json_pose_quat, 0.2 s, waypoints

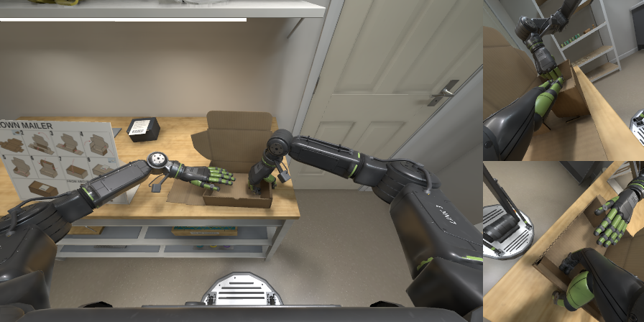R 438 -93 888, 2 -38 -92, -6 92 -38, 42, tips 15 17 124, 24 75 125, 6 74 125, -10 41 61, -22 40 55. L 436 120 867, -14 -37 -92, -10 93 -36, 29, tips 56 -104 74, 27 -144 97, 5 -153 102, -18 -145 97, -40 -123 85. Base. Head 0 48. Camera 101 0 1423, 67 0 -74, 0 -100 0
{"right": {"position": [0.438, -0.093, 0.888], "rotation": [0.003, -0.033, 0.980, -0.195], "gripper": 0.042, "thumb": [0.015, 0.017, 0.124], "index": [0.024, 0.075, 0.125], "middle": [0.006, 0.074, 0.125], "ring": [-0.010, 0.041, 0.061], "little": [-0.022, 0.040, 0.055]}, "left": {"position": [0.436, 0.120, 0.867], "rotation": [0.076, 0.038, -0.979, 0.187], "gripper": 0.029, "thumb": [0.056, -0.104, 0.074], "index": [0.027, -0.144, 0.097], "middle": [0.005, -0.153, 0.102], "ring": [-0.018, -0.145, 0.097], "little": [-0.040, -0.123, 0.085]}, "base": [0.000, 0.000, 0.000], "head": [-0.002, 0.837]}

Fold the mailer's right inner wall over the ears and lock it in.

{"right": {"position": [0.438, -0.093, 0.886], "rotation": [0.002, -0.035, 0.980, -0.195], "gripper": 0.018, "thumb": [0.016, 0.038, 0.120], "index": [0.023, 0.067, 0.124], "middle": [0.006, 0.066, 0.123], "little": [-0.021, 0.040, 0.055]}, "left": {"position": [0.435, 0.120, 0.862], "rotation": [0.078, 0.038, -0.979, 0.185], "thumb": [0.052, -0.104, 0.075], "middle": [0.005, -0.154, 0.102], "ring": [-0.018, -0.144, 0.097]}}
